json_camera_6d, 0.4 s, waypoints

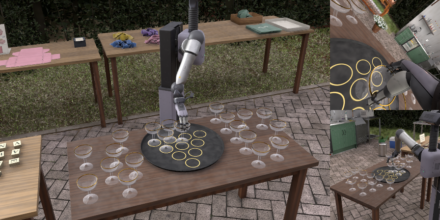R 103 78 1747, 3 87 49, 19 47 -86, 81, tips 12 -9 104, 18 86 105, 3 85 105, -11 84 102. Base. Camera 1055, -3 -88 -48
{"arm": {"position": [0.103, 0.078, 1.747], "rotation": [0.981, -0.119, 0.150, 0.189, 0.472, -0.861], "gripper": 0.081, "thumb": [0.012, -0.009, 0.104], "index": [0.018, 0.086, 0.105], "middle": [0.003, 0.085, 0.105], "ring": [-0.011, 0.084, 0.102]}, "base": [0.000, 0.000, 0.000]}

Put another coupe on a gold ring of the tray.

{"arm": {"position": [0.102, 0.081, 1.746], "rotation": [0.982, -0.117, 0.147, 0.185, 0.470, -0.863], "gripper": 0.067, "thumb": [0.010, 0.023, 0.107], "index": [0.016, 0.071, 0.108], "middle": [0.005, 0.073, 0.105], "ring": [-0.010, 0.080, 0.103]}, "base": [0.000, 0.000, 0.001]}
